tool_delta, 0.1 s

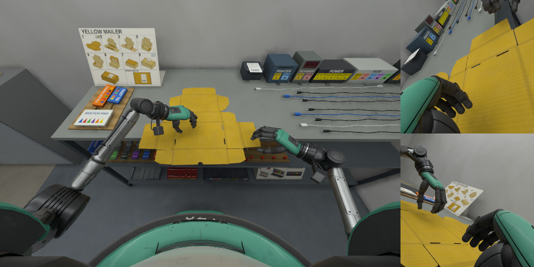R 231 457 287, -66 69 29, -48 -69 55, 45, tips 15 16 125, 21 77 125, 4 77 125, -12 78 122, -28 79 109. L -60 465 375, 14 98 11, -90 17 -40, 45, tips 15 -16 125, 21 -77 125, 4 -76 125, -12 -77 122, -28 -79 109. Base. Head 0 50. Camera 1360, 0 80 60, 100 0 0

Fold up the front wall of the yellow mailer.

R538476498484517498500t500500500i500499500m500500500r500500500l500500500 L520446515489505525499t500500500i500499500m500501500r500500500l500500500 B500500500 E501500
